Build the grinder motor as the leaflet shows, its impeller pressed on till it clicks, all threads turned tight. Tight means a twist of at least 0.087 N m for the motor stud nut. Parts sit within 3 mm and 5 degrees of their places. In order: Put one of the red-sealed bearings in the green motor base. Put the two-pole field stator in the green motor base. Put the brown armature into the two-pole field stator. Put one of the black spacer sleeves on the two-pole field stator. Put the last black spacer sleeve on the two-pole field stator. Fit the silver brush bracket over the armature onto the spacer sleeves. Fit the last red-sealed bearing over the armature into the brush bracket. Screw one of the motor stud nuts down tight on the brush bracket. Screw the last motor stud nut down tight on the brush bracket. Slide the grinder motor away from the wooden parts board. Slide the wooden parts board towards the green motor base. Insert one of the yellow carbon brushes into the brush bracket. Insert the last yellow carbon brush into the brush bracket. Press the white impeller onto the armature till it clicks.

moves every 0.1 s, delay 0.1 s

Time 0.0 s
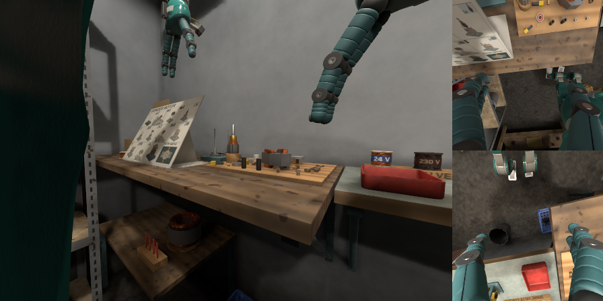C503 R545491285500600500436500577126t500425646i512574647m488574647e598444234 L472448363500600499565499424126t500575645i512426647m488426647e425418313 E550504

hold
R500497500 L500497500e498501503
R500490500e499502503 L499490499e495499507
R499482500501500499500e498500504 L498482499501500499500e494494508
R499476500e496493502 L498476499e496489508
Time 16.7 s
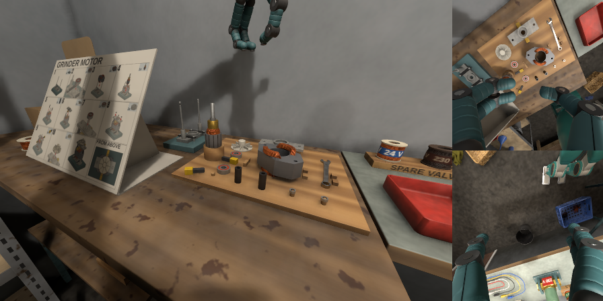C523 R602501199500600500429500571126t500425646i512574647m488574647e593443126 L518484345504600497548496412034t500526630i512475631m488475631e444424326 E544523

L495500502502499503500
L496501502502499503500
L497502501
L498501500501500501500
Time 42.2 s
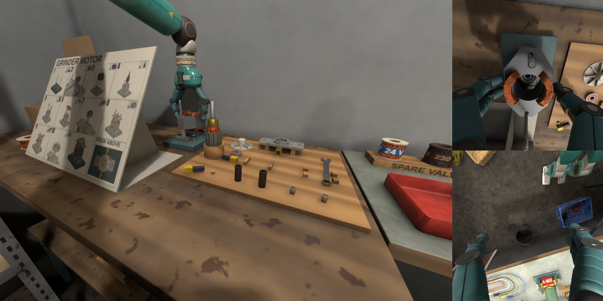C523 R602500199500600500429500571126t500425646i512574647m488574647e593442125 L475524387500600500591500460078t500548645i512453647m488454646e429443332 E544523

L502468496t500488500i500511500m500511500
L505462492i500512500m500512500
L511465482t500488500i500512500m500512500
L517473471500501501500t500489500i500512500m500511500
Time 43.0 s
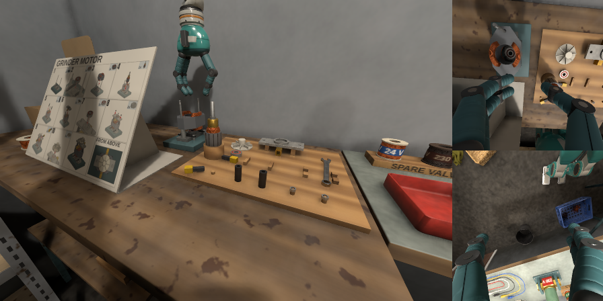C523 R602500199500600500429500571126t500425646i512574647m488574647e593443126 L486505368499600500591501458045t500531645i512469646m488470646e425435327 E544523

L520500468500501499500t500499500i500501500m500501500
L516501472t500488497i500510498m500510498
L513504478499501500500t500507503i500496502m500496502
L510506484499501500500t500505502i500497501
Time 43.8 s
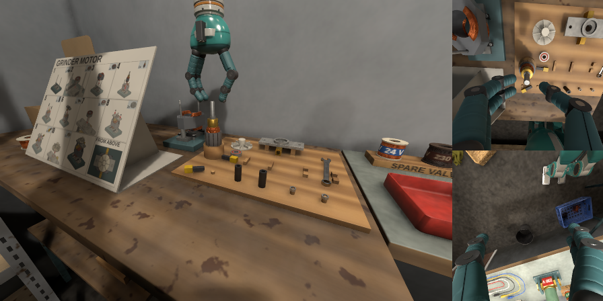C523 R602500199500600500429500571126t500425646i512574647m488574647e593442125 L496506351500600500590500457038t500528646i512473646m488473647e426434327 E544523

hold
L501508501
L501516501
L500520501
L500521501e504502502
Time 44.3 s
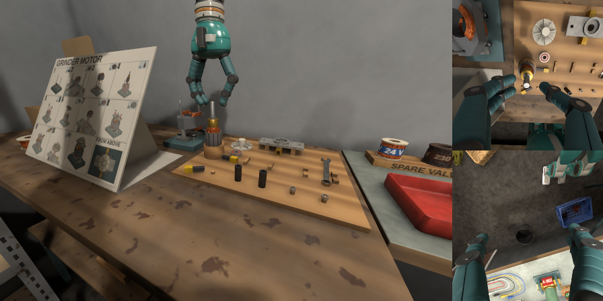C523 R602500199500600500429500571126t500425646i512574647m488574647e593442125 L496512351500600500590500457038t500528646i512473646m488473647e427435328 E544523

L500520500e505501502
L500517500
L500514500
L500511500
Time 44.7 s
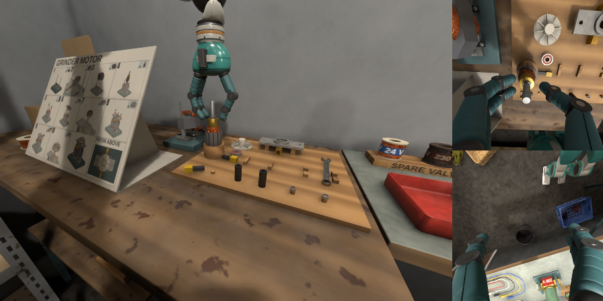C523 R602500199500600500429500571126t500425646i512574647m488574647e593442125 L496519352500600500590500457038t500528646i512473646m488473647e429436329 E544523

hold
L500501500
L500500500t500495500i500504500m500504500
Li500505500m500505500
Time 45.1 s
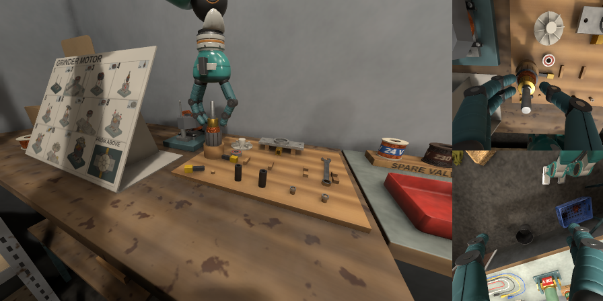C523 R602500199500600500429500571126t500425646i512574647m488574647e593442125 L496521351500600500590500457038t500528646i512473646m488473647e430436329 E544523

Lt500494500m500505500
Lt500494500i500505500m500505500
Lt500495500i500505500m500505500
Lt500495500i500505500m500505500
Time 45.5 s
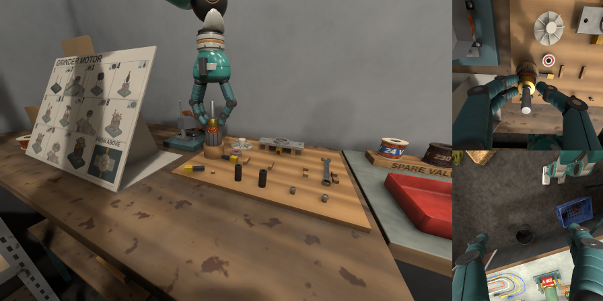C523 R602500199500600500429500571126t500425646i512574647m488574647e593442125 L496521352500600500590500457023t500520646i512480646m488480647e430436329 E544523

Lt500499500i500505500m500505500
Lt500498500i500501500m500501500
Lt500485494i500510496m500511496
Lt500471485i500520491m500521491
Lt500463477i500528486m500528486
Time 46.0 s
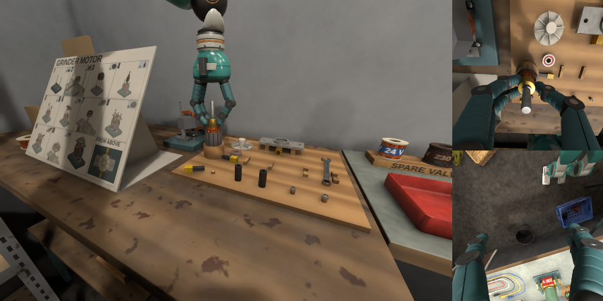C523 R602500199500600500429500571126t500425646i512574647m488574647e593442125 L496521351500600500590500457018t500518645i512483646m488483646e430436329 E544523

Lt500465478i500527487
Lm500528486
Lt500466480i500528487
hold
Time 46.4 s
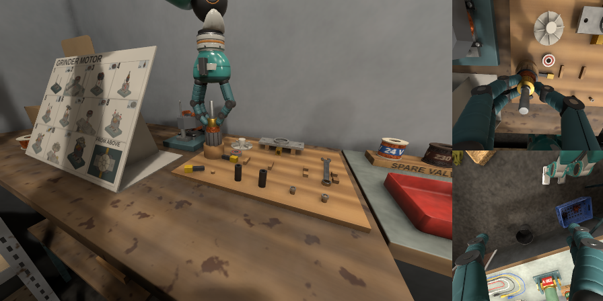C523 R602500199500600500429500571126t500425646i512574647m488574647e593442125 L496521351500600500590500457017t500516644i512483646m488483646e430436329 E544523

L500498500
L500487500
L500473500
L500459501
L498451503
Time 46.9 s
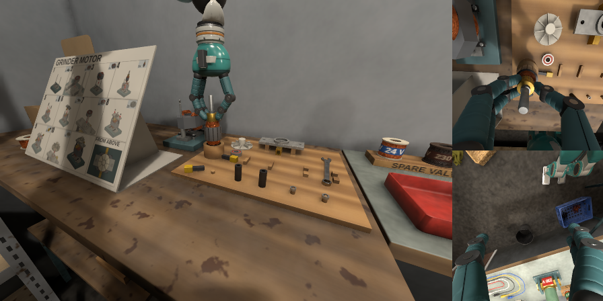C523 R602500199500600500429500571126t500425646i512574647m488574647e593442125 L496511352500600500590500457017t500516644i512482646m488483646e427435328 E544523

L492451512e493490493
L486457523e494492494
L480471534500499501500e497498498
L476484540e499502500
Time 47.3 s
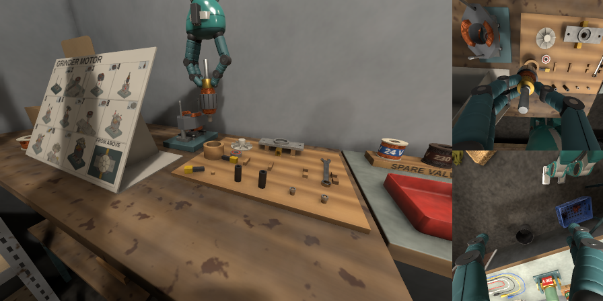C523 R602500199500600500429500571126t500425646i512574647m488574647e593443125 L492495359500600500590500457017t500516644i512482646m488483646e425433326 E544523

L475491542501499501500e502502502
L475496541501498501500e505504504
L479498536e507501503
L482502530501499501500
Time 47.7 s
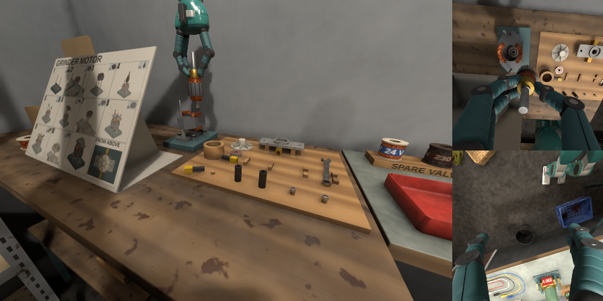C523 R602500199500600500429500571126t500425646i512574647m488574647e593443125 L481492377499600500591501459017t500516644i512482646m488483646e427434327 E544523

L487502523
L491504516
L495502508
hold
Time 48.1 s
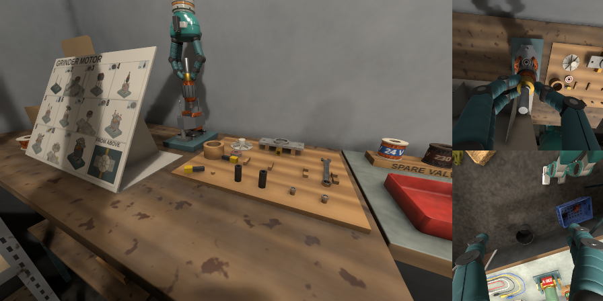C523 R602500199500600500429500571126t500425646i512574647m488574647e593442125 L476495387499600501592502460017t500516644i512482646m488483646e429435328 E544523

hold
hold
hold
L500508500501500501500
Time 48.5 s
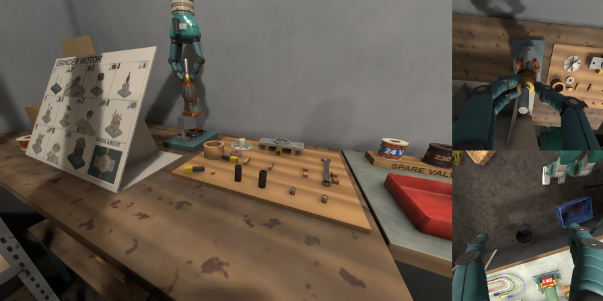C523 R602500199500600500429500571126t500425646i512574647m488574647e593442125 L475495387498600501591502460017t500516644i512482646m488483646e429435328 E544523

L501517499
L500522499501500501500
L500521500
L500517500
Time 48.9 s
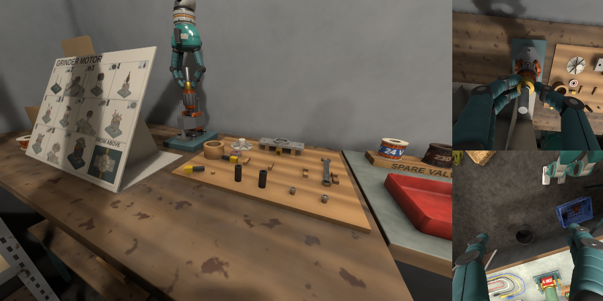C523 R602500199500600500429500571126t500425646i512574647m488574647e593442125 L476503387497600502591504460017t500516644i512482646m488483646e428438329 E544523

L500512500
L501505499
hold
hold
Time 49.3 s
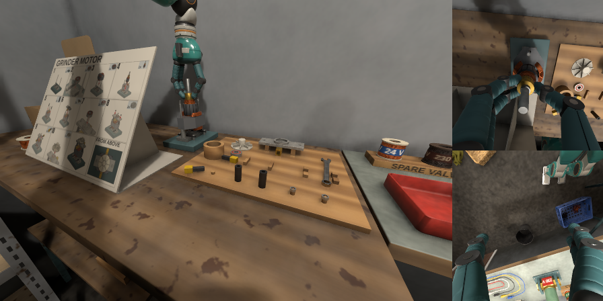C523 R602500199500600500429500571126t500425646i512574647m488574647e593442125 L476508387497600502591503460017t500516644i512482646m488483646e428439330 E544523

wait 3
L500499500
L500501500t500467481i500529486
L500503499
L500503499
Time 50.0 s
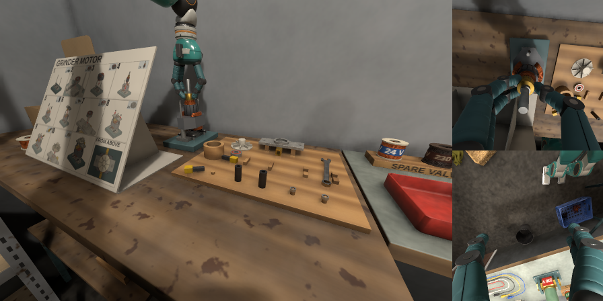C523 R602500199500600500429500571126t500425646i512574647m488574647e593442125 L476509387497600502591503460017t500516644i512482646m488483646e428439330 E544523

L500503500
L500503500
L500503499
L500503499
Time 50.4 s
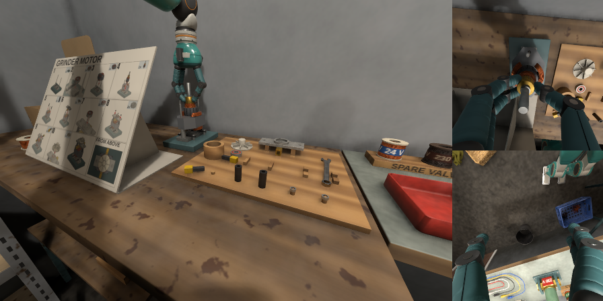C523 R602500199500600500429500571126t500425646i512574647m488574647e593442125 L476512387497600502591503460017t500516645i512482646m488483646e428440330 E544523

L500503499
L500503499
L500503500
L500503500
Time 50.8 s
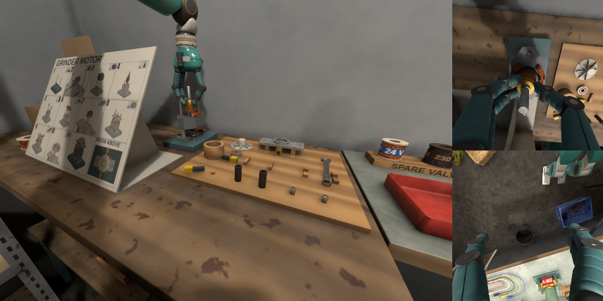C523 R602500199500600500429500571126t500425646i512574647m488574647e593442125 L475514387497600502591503460017t500516645i512482646m488483646e428440330 E544523

L500503499
L500503499
L500503500
L501503500
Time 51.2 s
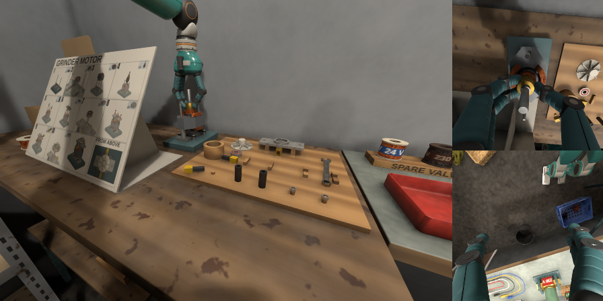C523 R602500199500600500429500571126t500425646i512574647m488574647e593442125 L475517387497600502591503460017t500516645i512482646m488483646e428441331 E544523

L501503499
L500503499
L499503499
L500498500
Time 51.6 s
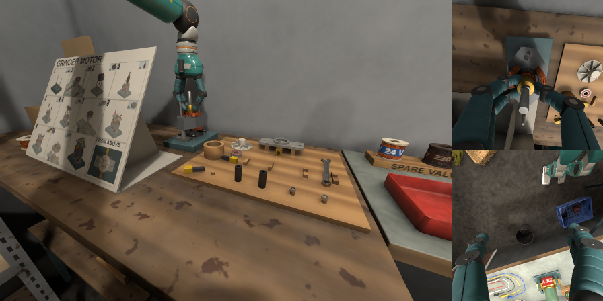C523 R602500199500600500429500571126t500425646i512574647m488574647e593443126 L476518387498600503591503460017t500516644i512482646m488483646e429442331 E544523

hold
hold
hold
hold
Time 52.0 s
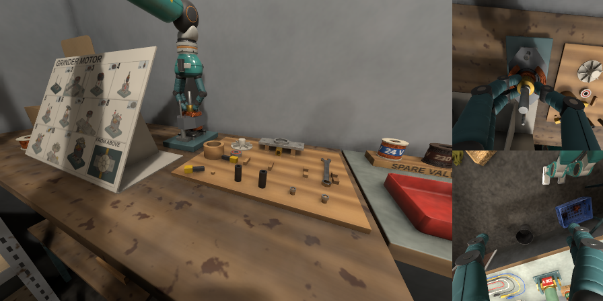C523 R602500199500600500429500571126t500425646i512574647m488574647e593442125 L476517387497600502591504460017t500516644i512482646m488483646e429442331 E544523

hold
L499500500t500476489i500521491m500521491
Lt500493498i500507498m500506498
Lt500501500i500499500m500499500
Lt500502500i500498500m500498500
Lt500503500i500497500m500497500
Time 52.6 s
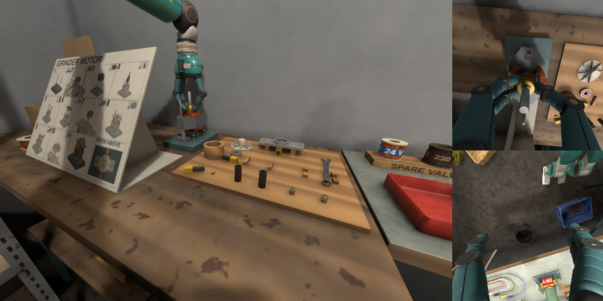C523 R602500199500600500429500571126t500425646i512574647m488574647e593443125 L476517387497600503591503460020t500519645i512481647m488482647e429442331 E544523

Lt500504500i500496500m500496500
Lt500508500i500492500m500491500
Li500494500m500493500
hold
